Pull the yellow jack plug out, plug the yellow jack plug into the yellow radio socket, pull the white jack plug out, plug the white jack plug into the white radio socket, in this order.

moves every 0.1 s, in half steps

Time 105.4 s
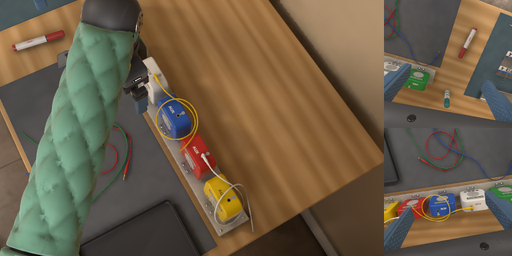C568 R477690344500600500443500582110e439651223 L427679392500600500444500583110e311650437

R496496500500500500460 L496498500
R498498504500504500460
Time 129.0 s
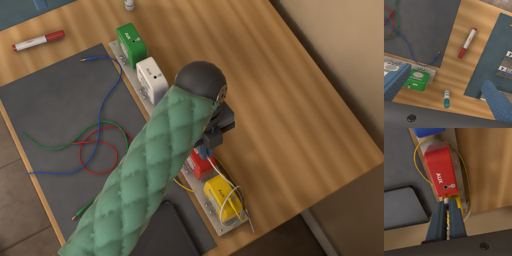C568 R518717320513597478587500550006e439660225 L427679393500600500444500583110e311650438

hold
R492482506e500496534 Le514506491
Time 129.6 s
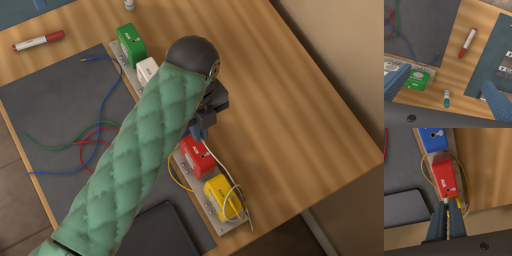C568 R513707328513597478587500550006e439656230 L427679392500600500444500583110e311650438

R446476589498500500500e494496590
R443488597e493498600
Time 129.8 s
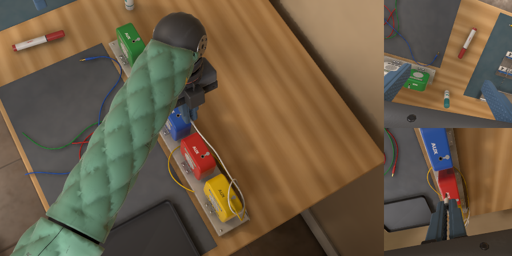C568 R508706338513597477587500550006e439654236 L427679393500600500444500583110e311650438

R445494597e491508603
R442498595e489514601 L496496500
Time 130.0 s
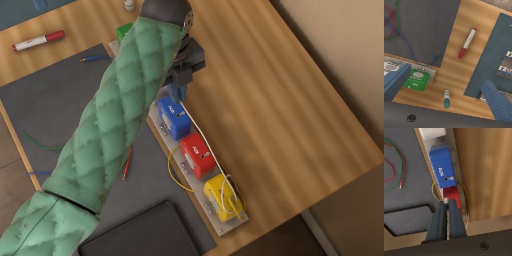C568 R502706348513597477587501550006e438654244 L427680393500600500444500583110e311650437

R446504591e485512599
R452518578502500502500
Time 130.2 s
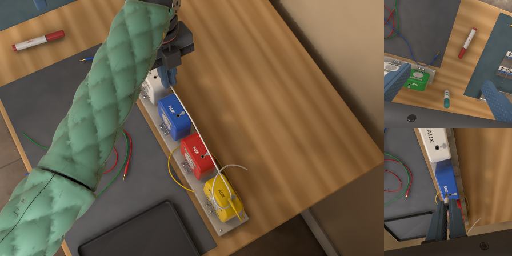C568 R496707357512597477587501550006e437654251 L427680393500600500444500583110e311650438

R457534568
R472538543500500500500
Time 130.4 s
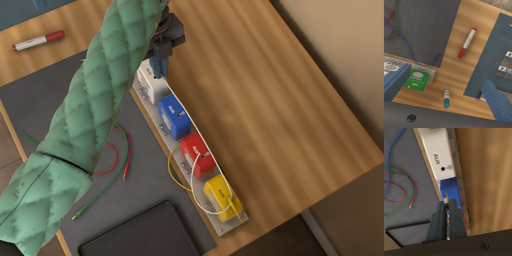C568 R492711364512597478587501550006e436656257 L426679393500600500443500583110e311650437

R481536529
R489526515
